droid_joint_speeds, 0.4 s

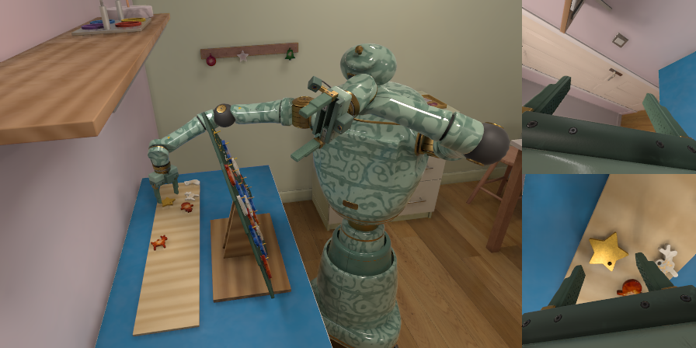R joints 97 68 -121 44 -88 79 -139, 441 -678 49, 0 0 -100, -100 5 0, 77. L joints 124 30 -80 101 66 -85 -158, 629 76 562, 97 -17 -16, -20 -29 -94, 110. Torso joints 280. Base. Camera 1218 430 862, -68 -54 -49, -60 80 -4

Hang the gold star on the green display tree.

[-0.22, -0.09, 0.06, -0.16, 0.16, -0.10, -0.07, 0.30, 0.00, 0.00, 0.00, 0.00, 0.00, 0.00, 0.00, 0.00, 0.000, 0.000, 0.000, 0.000]
